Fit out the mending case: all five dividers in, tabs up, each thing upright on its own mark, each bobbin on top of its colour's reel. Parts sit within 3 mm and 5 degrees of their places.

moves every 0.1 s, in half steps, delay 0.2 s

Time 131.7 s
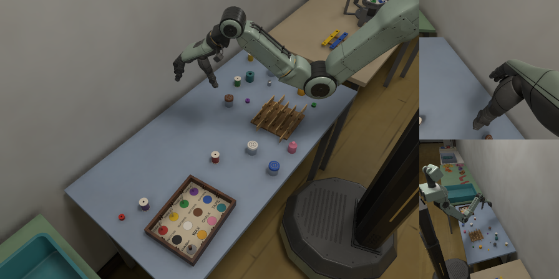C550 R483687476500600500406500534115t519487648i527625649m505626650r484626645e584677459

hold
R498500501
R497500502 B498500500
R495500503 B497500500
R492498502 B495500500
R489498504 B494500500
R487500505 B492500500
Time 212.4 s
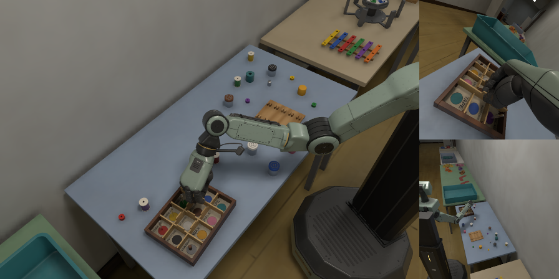C550 R485739389499600495445495417000t519546648i530564650m508564649r487552567e582702421

hold
hold
hold
R502506499
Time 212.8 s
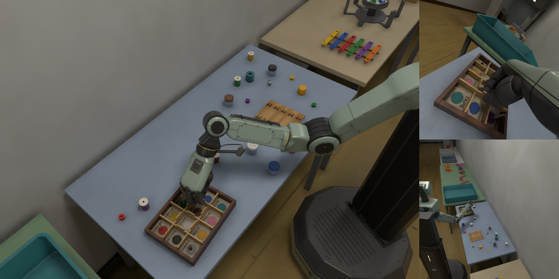C550 R485740389499600495445495417000t519546648i530564650m508564649r487552567e582703421

R502510499501500502500
R502512499
R500510500
R500508500
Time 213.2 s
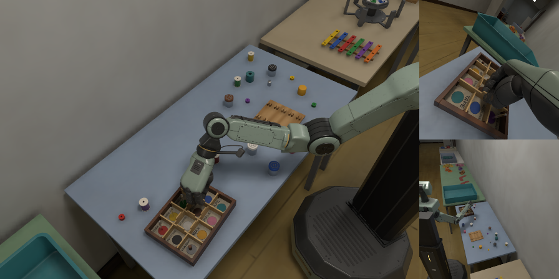C550 R485742389498600496445495417000t519546648i530564650m508564649r487552567e583703421

R500504500
R500502500
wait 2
Rt501509498i499496499m499495498
Rt499500500i500499500m500499500
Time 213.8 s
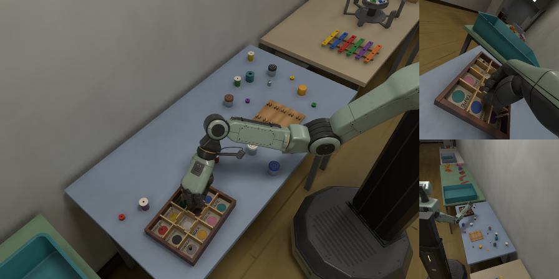C550 R485743389498600496445495417000t519546649i530564650m508564650r487552567e583703421

Rt500499500i500501500m500501500
hold
Rt500500499i500501499m500501499
R500498500t500499500i500502500m500501500
R500486500t500495500i500506500m500506500r500500501
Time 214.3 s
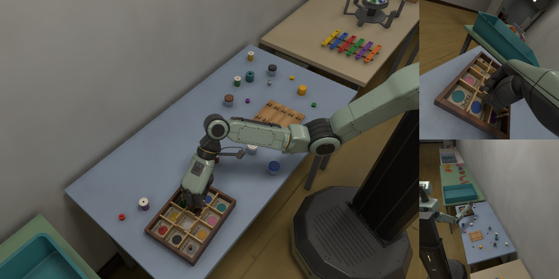C550 R485743389498600496445495417003t519544648i530566650m508566649r487552567e583703421

R500470500t501494500i500506500m500507500r500498505
R500458500t501496500r500499506
R500454500t501499500r500499506
R500458500r500499506
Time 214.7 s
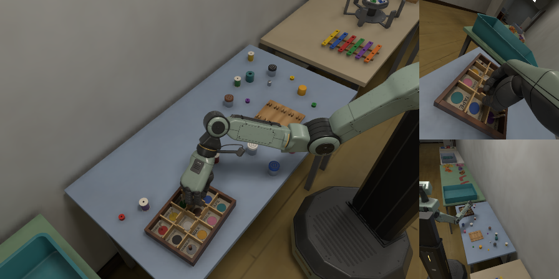C550 R485736389498600496445495417015t519539648i530572649m508572649r487551573e582703421

R500470500r500498505
R500484500r500498504
hold
Rr500500502
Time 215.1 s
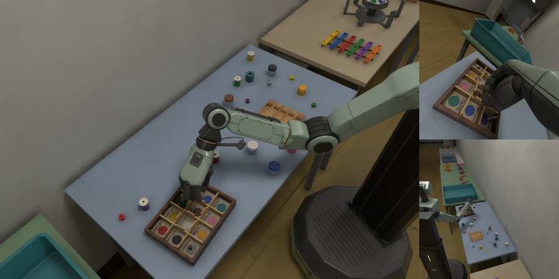C550 R485731389498600496445495417014t520539648i530572650m508573649r487549578e581701421

Rr500500501
Ri501501500
Rt499495502i500508503m499496497
Rt499479503i498525504m498484483
Rt500463502i495539502m499479462
Rt501456498i492541497m500487452
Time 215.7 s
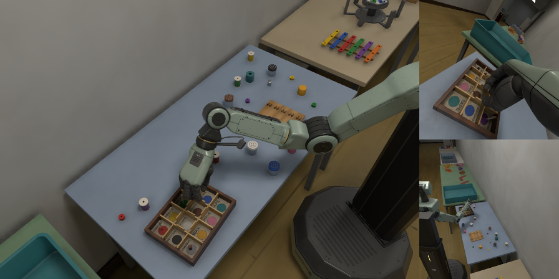C550 R485731389498600496445495417023t519533650i530582653m507567644r487549580e581701421

Rt501467496i492529495m501497461
Ri493514496m501501479
Rm501500491
hold
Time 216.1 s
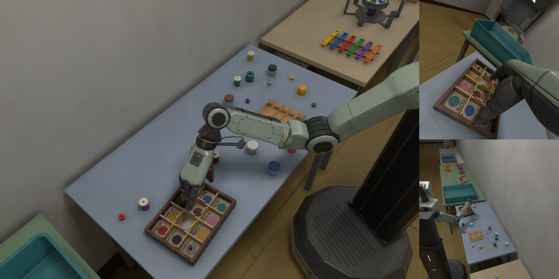C550 R485731389498600496445495417082t520488648i520625649m508553592r487549580e581701421

R503498501t500501500i500499500
R511494512500506500500t500505501i500496501
R522490527500512500500t500508501i500494501
R535492542500518500500t500510501i500493500
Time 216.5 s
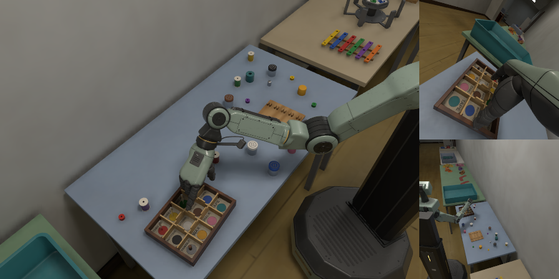C550 R486730390498600496443495418078t520489648i520619650m508553589r487549580e582702421

R545500553501522497500t500510500i500494499
R550506557501524497500t500510500
R550508557501524497500t500511500i500495499
R551510559501524497500t500511500i500493500
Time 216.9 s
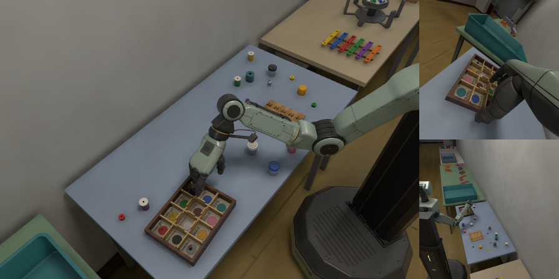C550 R495730401497600496431495428060t520502649i520610650m508553589r487548580e592710425

R548510558501524497500t500511500i500490500
R549512560503524496500t500509500i500490500
R548512558503524496500t499500500i500499500
R548510558502524499500t500507499i500493499m500500498r500500498
